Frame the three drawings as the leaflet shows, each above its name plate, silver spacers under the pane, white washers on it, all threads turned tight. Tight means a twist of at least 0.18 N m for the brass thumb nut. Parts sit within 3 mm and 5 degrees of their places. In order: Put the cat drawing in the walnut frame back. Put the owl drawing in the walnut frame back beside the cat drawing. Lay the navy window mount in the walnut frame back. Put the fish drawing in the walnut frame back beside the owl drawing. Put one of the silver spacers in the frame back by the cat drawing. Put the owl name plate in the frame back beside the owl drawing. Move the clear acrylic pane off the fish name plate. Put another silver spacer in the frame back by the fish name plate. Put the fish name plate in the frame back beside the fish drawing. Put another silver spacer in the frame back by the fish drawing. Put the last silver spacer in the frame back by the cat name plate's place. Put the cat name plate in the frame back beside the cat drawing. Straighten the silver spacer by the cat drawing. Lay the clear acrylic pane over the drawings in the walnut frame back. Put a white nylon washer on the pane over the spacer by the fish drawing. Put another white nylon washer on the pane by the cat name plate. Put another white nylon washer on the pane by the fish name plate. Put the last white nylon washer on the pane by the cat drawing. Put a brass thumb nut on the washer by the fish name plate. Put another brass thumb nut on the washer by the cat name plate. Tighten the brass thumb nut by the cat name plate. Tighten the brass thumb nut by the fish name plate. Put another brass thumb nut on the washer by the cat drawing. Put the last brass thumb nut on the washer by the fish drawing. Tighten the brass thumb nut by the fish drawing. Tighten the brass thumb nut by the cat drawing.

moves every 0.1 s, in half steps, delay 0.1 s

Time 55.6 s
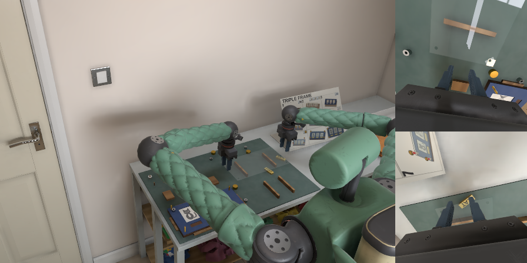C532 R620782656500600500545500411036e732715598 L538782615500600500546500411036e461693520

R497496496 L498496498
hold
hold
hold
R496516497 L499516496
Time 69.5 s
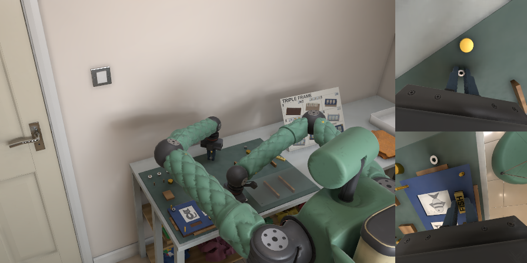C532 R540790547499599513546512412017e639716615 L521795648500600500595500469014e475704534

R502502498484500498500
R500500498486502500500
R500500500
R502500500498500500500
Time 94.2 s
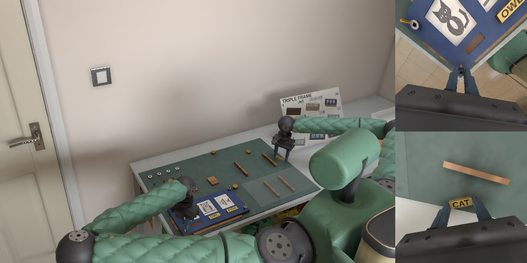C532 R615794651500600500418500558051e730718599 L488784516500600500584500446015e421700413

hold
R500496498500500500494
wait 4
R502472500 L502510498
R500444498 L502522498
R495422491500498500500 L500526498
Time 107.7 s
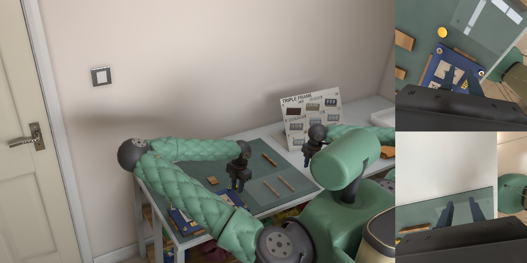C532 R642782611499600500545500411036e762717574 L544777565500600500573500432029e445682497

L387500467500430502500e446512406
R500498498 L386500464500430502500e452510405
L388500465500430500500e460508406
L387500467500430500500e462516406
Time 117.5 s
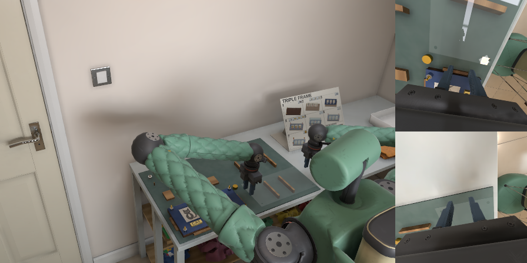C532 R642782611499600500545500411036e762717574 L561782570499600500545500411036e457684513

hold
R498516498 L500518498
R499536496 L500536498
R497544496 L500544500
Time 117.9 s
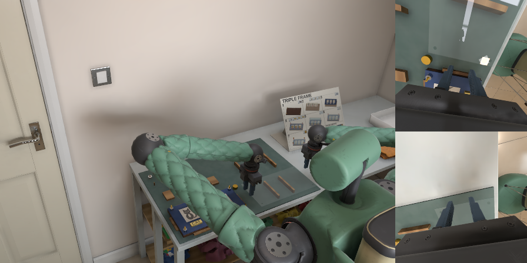C532 R642785611499600500545501411036e762717574 L561785570499600500545500411036e457685513

R497534496 L500534500
R493518495 L504520499
R491504493 L510504501e512506516
R489496492 L512496504e510498513
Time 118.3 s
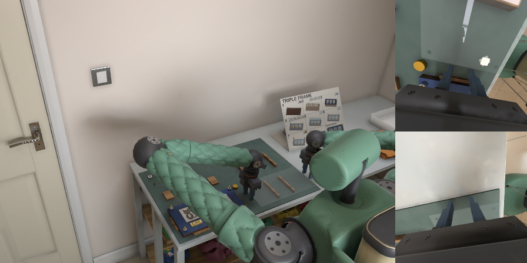C532 R641792611499600500545500411036e761719575 L561792570499600500545500411036e457690515

R489496492 L512496504
R491496493
L508498501502500498500
hold
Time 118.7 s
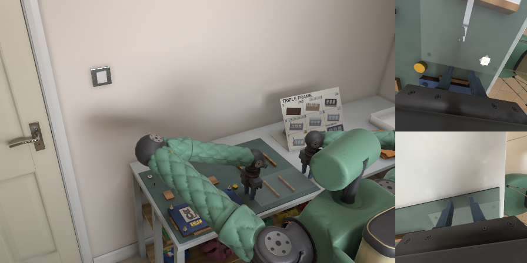C532 R640791610500600501545500411036e760719576 L562791571498600499545500411036e459689517

hold
R491478493498500502500 L508478501
R489458492 L506458501
R481444489 L498444498
R472448482 L489448490
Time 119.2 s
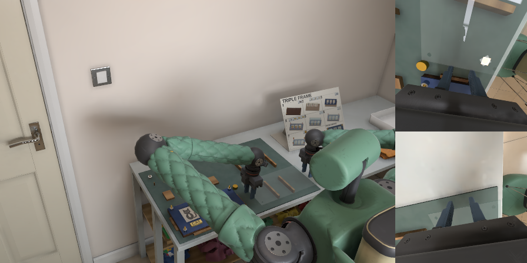C532 R640788611501600501545500411036e760718576 L562788571498600499545500411036e459687516

R445462470e461486537 L462462481e469486460
R420478461e440488556 L437480471e451496441
R403488453e424492566 L420490461e439508425
R398494448 L415494458e437512417
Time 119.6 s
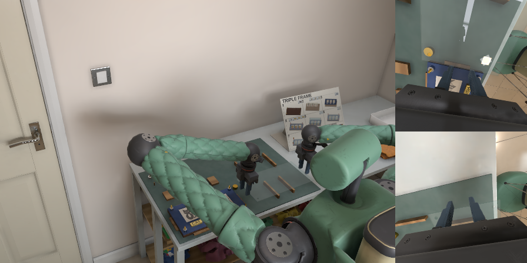C532 R632781607501600501545500411036e754716582 L554781567498600500545500411036e452683507

R398496448 L415496458e439512413
R398498448 L415496456e442514409
R398496446 L415496456e444516406
R398496448 L415496458e448518404
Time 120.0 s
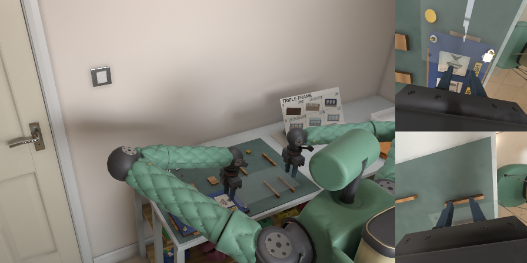C532 R612781598502600501545500411036e737715595 L535781558498600500545501411036e439684488

R396496448 L413496456e453520401
R398496448 L415498456e459520402
R398498448 L415498456e463522400
R398498448 L415496456e467524399
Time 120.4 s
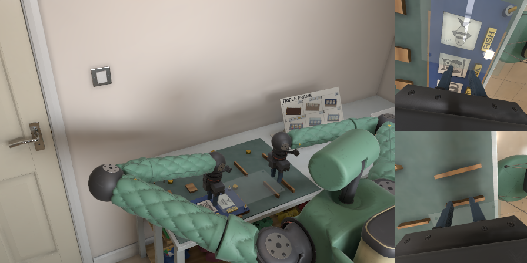C532 R593781588502600500545500411036e716714606 L516781549498600500545501411037e429687466

R398496450 L415496456e471524397
R398496448 L415496458e477526400
R398496448 L415498456e481528401
R398496448 L417498457e485530403
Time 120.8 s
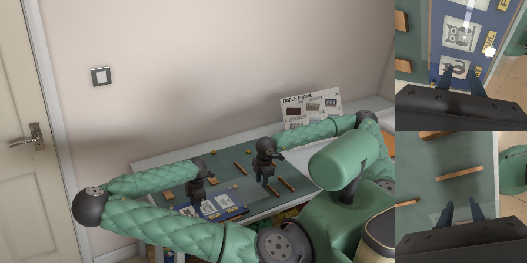C532 R574781579502600500545499411036e694714614 L496781540498600500545501411037e423691444

R409496453 L426496462e491528418
R419498459 L436496467e495524431
R441504470 L461504479
R464510481 L482510487
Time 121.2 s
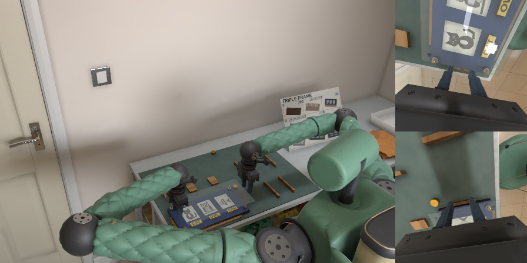C532 R557781571502600501545500411036e672714617 L479781531498600500545501411037e421696424

R482508487 L498506498
hold
hold
hold
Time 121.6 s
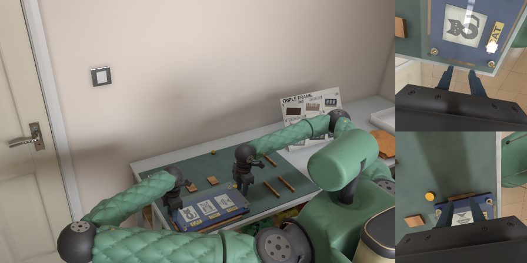C532 R553784569502600500545499411036e667715617 L475783529498600500545501411037e421698420

hold
hold
hold
R497498496499498504500 L514498504
R496500497 L516500504
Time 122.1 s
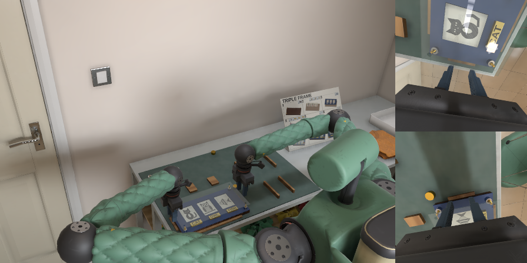C532 R553784569502600500545500411036e667715617 L475784529498600500545501411037e421698420

R497502496 L514502504
R495504495 L512504504
R493506495 L512506502
R493504495 L512506502
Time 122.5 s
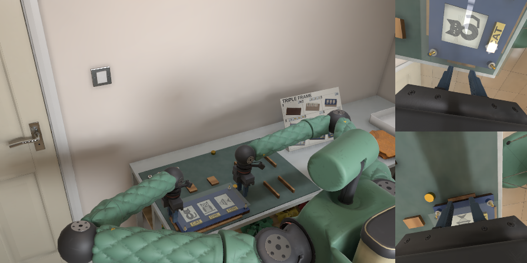C532 R553785569502600501545500411036e668716617 L475785530498600500545501411037e421698421

R493500493
R495498493
hold
hold
hold
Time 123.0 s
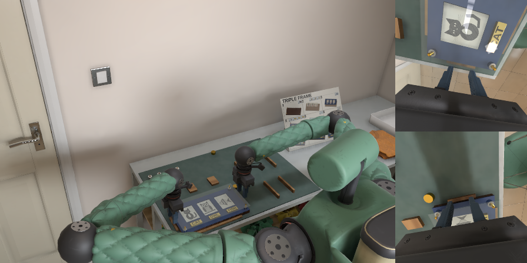C532 R553786569502600501545500411036e668717617 L475786529498600500545501411037e421699421

R493500495 L510500503
R493506495 L510506503
R493508493 L510510503
R495508493 L512508504
L512502502
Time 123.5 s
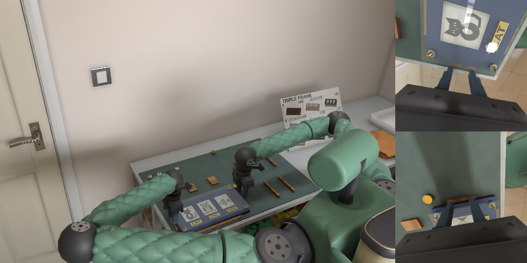C532 R553788569502600501545500411036e667718617 L475788530498600500545501411037e421700421

L510498501
R498496498 L504496499
R506496501 L498496498
R510494503 L495494495
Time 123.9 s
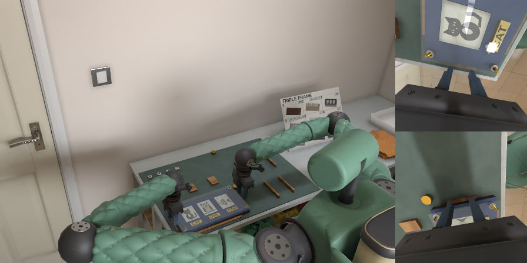C532 R553789569502600500545500411036e668718617 L475789529499600500545501411037e421700421

R512492504 L493490495
R510494503
R506496501 L498496498
hold
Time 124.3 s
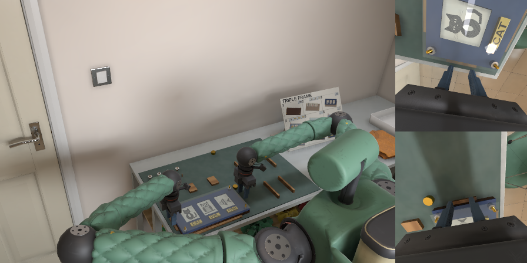C532 R555788570500600500546500411036e670718617 L474788529500600500545501411036e421701419

hold
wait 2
R504498501 L504494501
R506498501 L506494501
hold
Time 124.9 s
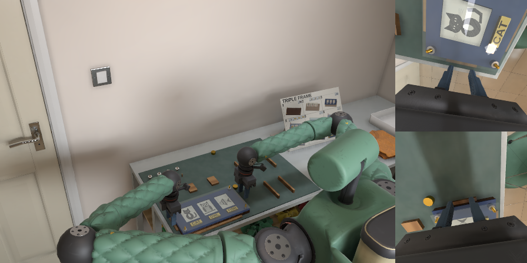C532 R555788570500600500546500411036e671718617 L474788529500600500545500411036e421701418

hold
hold
R502474498
R500452502500500500497
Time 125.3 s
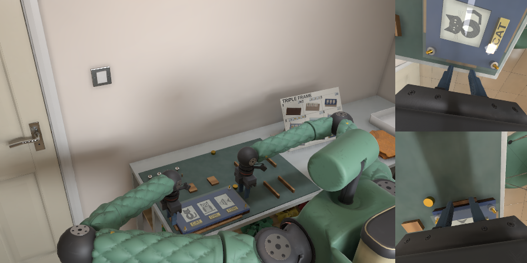C532 R555788570500600500546500411036e671718617 L474788529500600500545500411036e421701419

R480442515500502502500
R456452530500504500500
R431470547500506500500e445488503
R420492554500508500500e433498501
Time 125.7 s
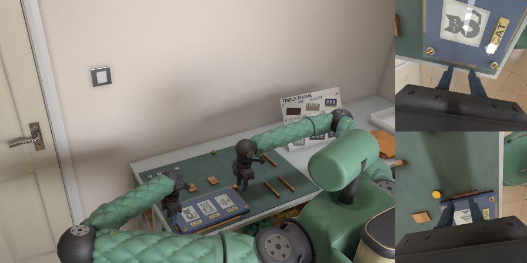C532 R551778573500600500544500410033e668714617 L474788529500600500545501411036e421701419

R415504559500510500500e428504498
R415506559500508500500 Le501498510
R413500559502508502500
R413496559502508502500
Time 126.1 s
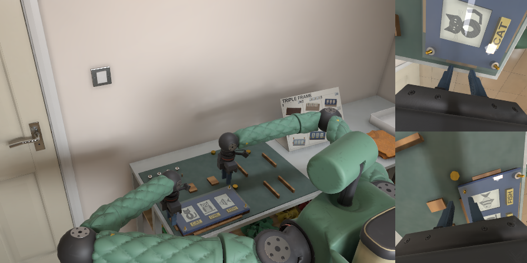C532 R533779585501600499539499408033e655713617 L474788529500600500545500411036e421702418

R415508559502508502500
R413504559502508502500
R413504561502510500500
R413502561500510500500
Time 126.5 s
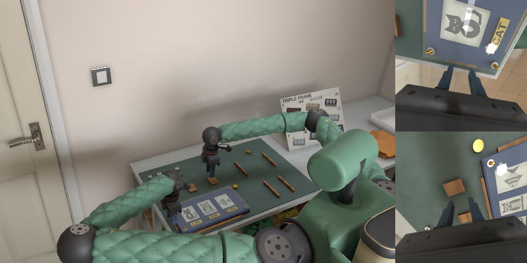C532 R515779598500600500534500406033e640713615 L474788529500600500545500411036e421700419

R415502559500508502500
R415504559502508502500
R416504557502508502500
R418502557502508500500
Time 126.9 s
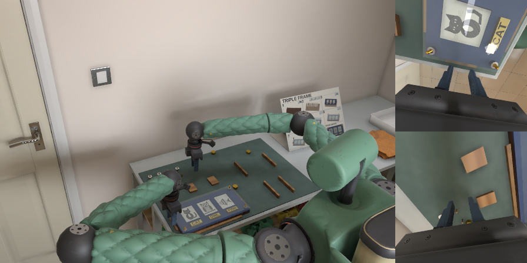C532 R496780611500600499527499404033e623715611 L474788529500600500545500411036e421700419

R424502554502508500500
R433502545502506500500
R453502534502504502500
R469500522502504502500
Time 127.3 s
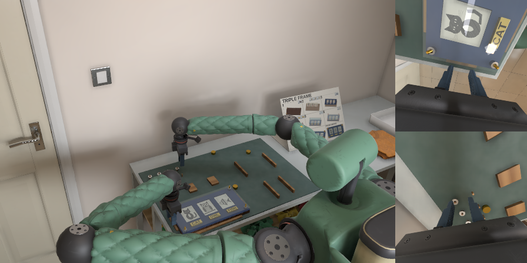C532 R480781622501600499522499403033e606717605 L474788529500600500545500411036e421700419

R486500512
hold
hold
hold
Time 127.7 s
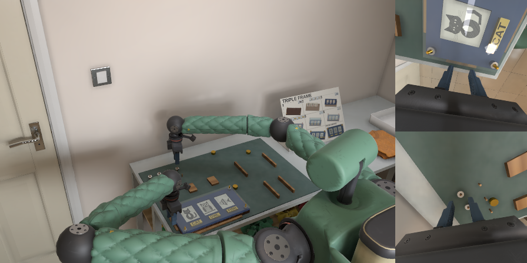C532 R475782625500600500520500402033e600717602 L474788529500600500545500411036e421700419

hold
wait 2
R504514501
R504530501
R506542501
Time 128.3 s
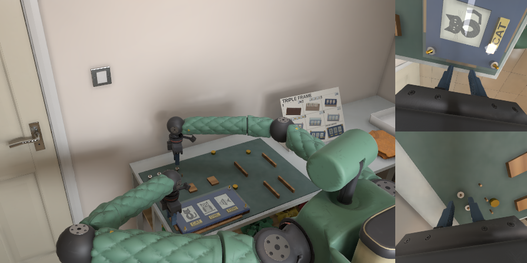C532 R475784625500600500521500402033e600718602 L474788529500600500545500411036e421700419

R504538501
R504534501
R502524498
R502512498
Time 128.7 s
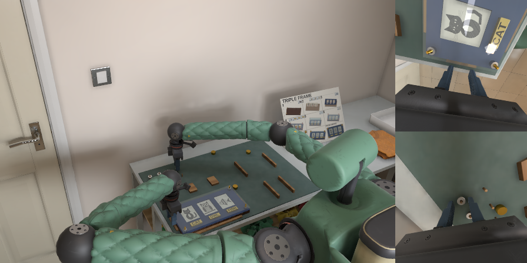C532 R476792625500600500521500402033e600723602 L474788529500600500545500411036e421700419

hold
hold
R502496500500500500482
hold
hold
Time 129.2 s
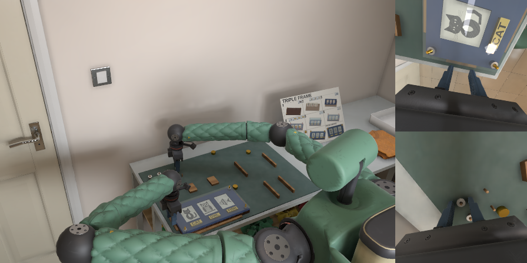C532 R476793625500600500521500402030e600724602 L474788529500600500545500411036e421700419

hold
hold
R502496498502500500495
hold
hold
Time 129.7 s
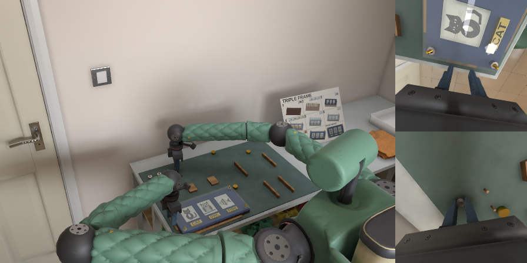C532 R475793625500600500521500402018e600724602 L474788529500600500545500411036e421700419

hold
hold
R504470499 L502474498
R504442499 L502452502500498500497
R513420492500498502500 L493444525500494500500
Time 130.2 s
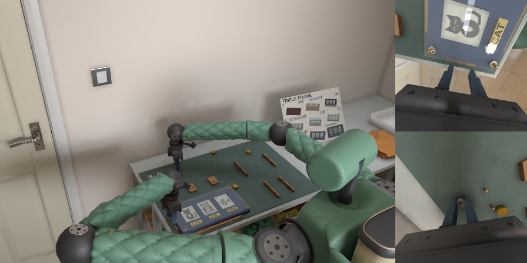C532 R476790625500600501521501402018e600723602 L474785529500600500545500411036e421699419

R529422482498494502500 L481452552500490500500e502476547
R559444468498488500500 L471472579500486500500e504474575
R586478449498480498500 L467490592500484500500e504480587
R599496441500478500500 L465502598500482500500e506490592
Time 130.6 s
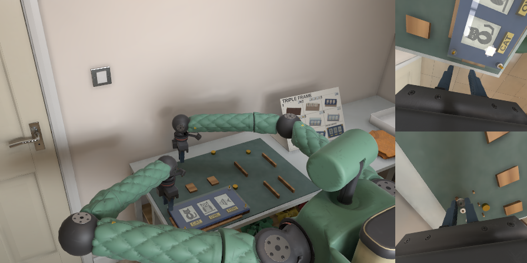C532 R484777620500600500526500404018e608715606 L469778541500600500552500415036e421694425

R604498435500476500500 L462502600500482502500e508494594
R604500433498476500500 L463502598502480502500e511496594
R604500433498478498500 L463502598502482500500e513498595
R604502435498478498500 L461504596502482500500e516502593
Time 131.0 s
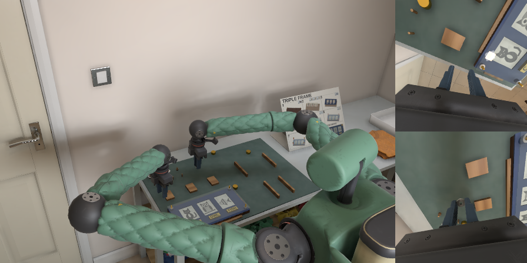C532 R504778607499600500542501409018e629714613 L461779561500600500564500423033e423692442

R603504437498478500500 L463502598502482502500e519504595
R601504437498478500500 L463504596500480502500e522508594
R601502437498476500500 L463502598500480500500e525512598
R593502440500478498500 L463500596502482500500e527514597
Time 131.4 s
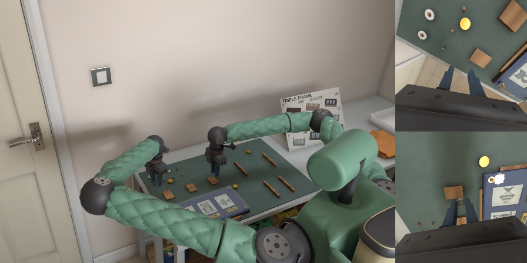C532 R525778595499600500556501417018e648714616 L453780582500600499574499432033e427691460

R584504449500482498500 L463502594502482502500e531518597
R564502460498486498500 L466502586502484502500e532520591
R546500472498490500500 L472502575502486502500e531522583
R524498483 L478500556502490500500e525520566
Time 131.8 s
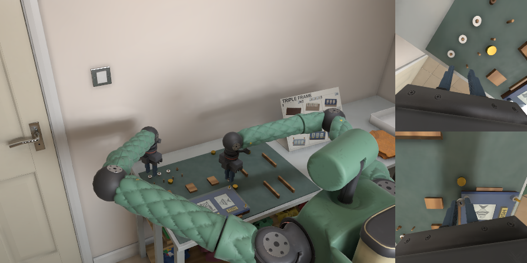C532 R540779585500600500566500425018e661714617 L445781601500600500581500442033e432693477

R509498493 L487498537500492500500
L494498517
hold
hold
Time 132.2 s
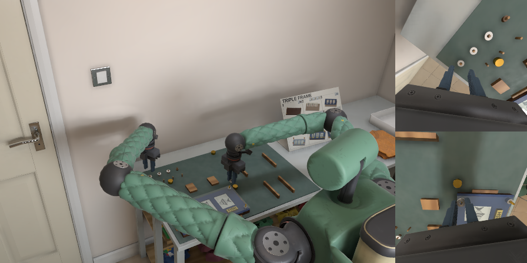C532 R542779584500600500567500426018e663714617 L442782608501600500584499445033e435694485

L502494498
hold
hold
hold
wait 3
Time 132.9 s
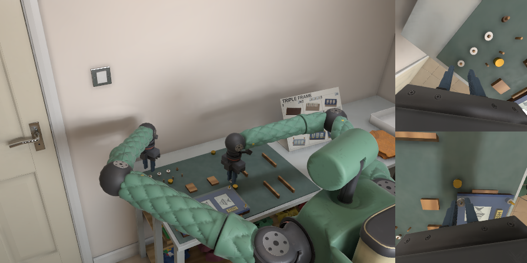C532 R542779584500600500567500426018e664714617 L442782608500600500584500445033e435694485

hold
R497504494 L502512498
R491512489 L502530498
R489516488 L502542498
R491514491 L502542500
R497510494 L502534500502500502500e509524525
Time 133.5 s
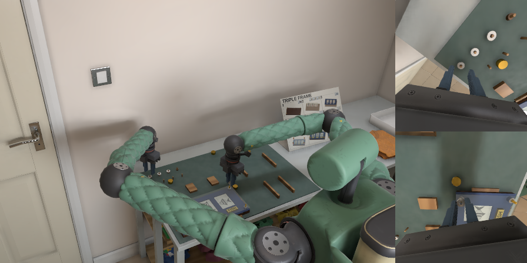C532 R540782583500600500567500426018e661715617 L442787608500600500584500445033e435697485

R501508496 L502524498
R502508498 L502510498
R502508498
hold
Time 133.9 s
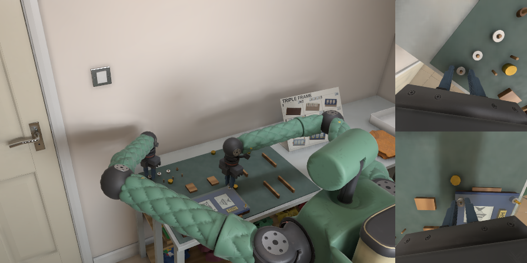C532 R540784582500600500567500425018e660717617 L443793608500600500584501445033e435700486

hold
L502496498500500500482
hold
hold
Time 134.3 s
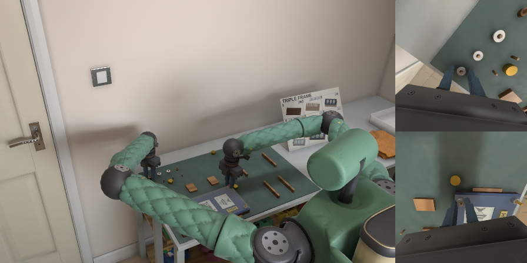C532 R540785582500600500567500426018e660717617 L442793608500600500584501445033e435700486

hold
hold
hold
L502496498500500500495
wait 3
R502506498 L502470498
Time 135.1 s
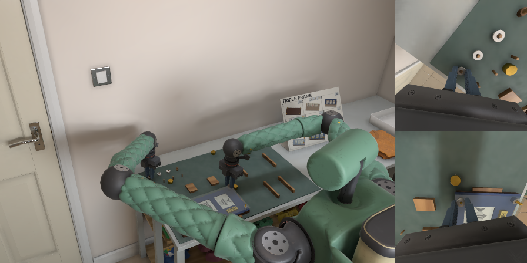C532 R540785582500600500567500426018e660717617 L442793608500600500584500445018e435700486

R502512498 L504442497
R502510498 L510420489e504474501
R502502500500500500511 L518418474500504500500e500468488
L534444442500510500500e487476462
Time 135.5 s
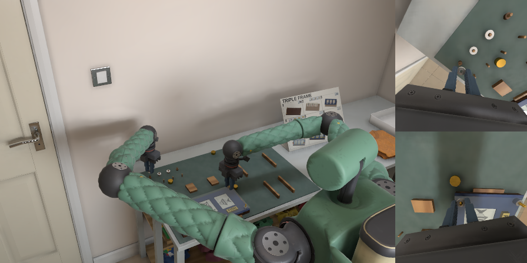C532 R540787582500600500567500426018e660718617 L443782607500600501584501445018e435695484

L548474412498516500500e477490442
L554494398498516500500e475498434
R502494498 L558500397498516500500e476504436
R502472500 L561500395498518500500e478504437
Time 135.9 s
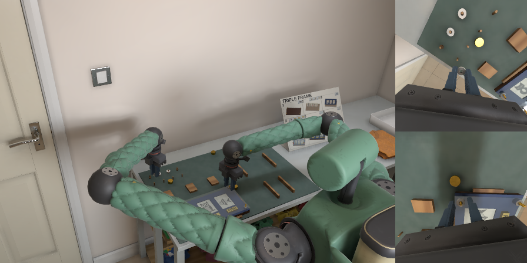C532 R540787582500600500567500426029e660719617 L452777589499600501578501437018e430690470

R496450503500500500504 L561502393498518500500e481506435
R467448518500506500500 L559500395500518498500e483508435
R435462532500514500500 L559500395498518498500e484510437
R409480544500518500500 L559502395498518500500e486512440
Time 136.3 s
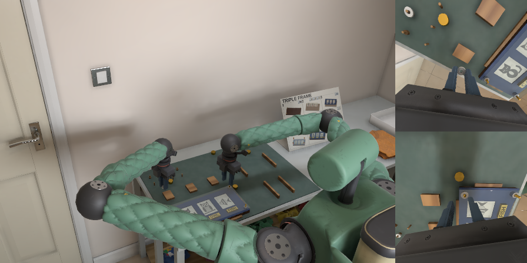C532 R535779584500600500565500424033e658715617 L464778568500600501569501427018e425690453

R401496549500520500500 L559502395498518500500e488514440
R400504551500520500500 L558502397498516500500e490512440
R400504551502522500500 L559500395498516500500e492512440
R400504551502522502500 L558500397500518500500e494514441
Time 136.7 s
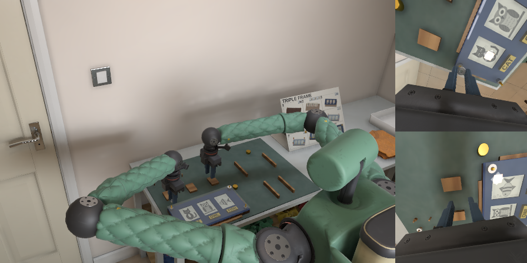C532 R514778594501600499553499415033e641714616 L476779546499600500559501420018e422692438

R398504553502520502500 L560498397500518500500e494518441
R398506553502520502500 L555500405498516500500e495520447
R400504551502520502500 L547500420498514500500e497516459
R396504553502522502500 L537500436498510500500e497516465
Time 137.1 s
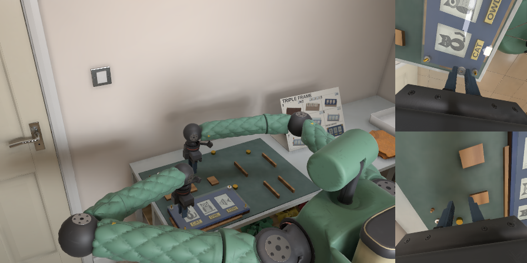C532 R493780605500600499540499408033e622716611 L487779526499600500549501413018e421694424

R398502551502522500500 L526498455500506498500e501512478
R409504546502520500500 L515498476500504498500
R417504543502516502500 L507498491500502500500
R439502532502512502500
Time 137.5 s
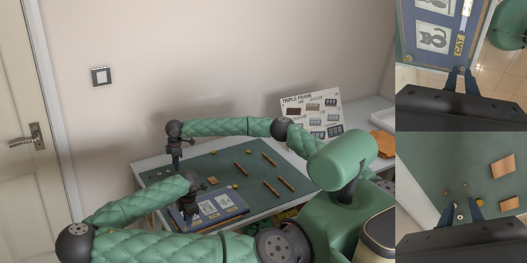C532 R473781615501600499526499403033e601717602 L491779518500600501545500411018e421697417

R459500523502508502500
R482498512
R496496503502502502500
hold
